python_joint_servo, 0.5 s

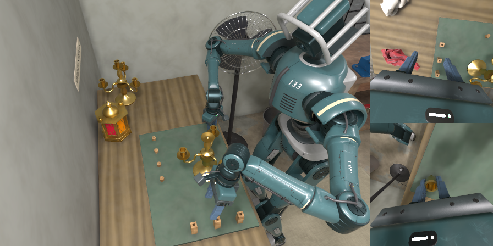R joints 65 52 -95 123 -117 78 -54, 331 -185 39, 0 0 -100, 78 62 0, 26. L joints 84 64 -71 106 -104 93 32, 498 335 273, 31 8 -95, -11 -99 -11, 66. Torso joints 450. Base. Camera 652 745 1081, -14 -69 -72, -97 23 -3
right.servo_j([1.133, 0.911, -1.659, 2.153, -2.044, 1.367, -0.941])
right.gripper.move(0.026)
left.servo_j([1.472, 1.113, -1.237, 1.850, -1.814, 1.626, 0.566])
left.gripper.move(0.066)
torso.move(0.450)
base.move(0.000, 0.000, 0.000)

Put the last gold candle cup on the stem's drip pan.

right.servo_j([1.334, 0.885, -1.582, 2.207, -1.808, 1.503, -1.259])
right.gripper.move(0.016)
left.servo_j([1.475, 1.112, -1.237, 1.848, -1.812, 1.628, 0.565])
torso.move(0.449)
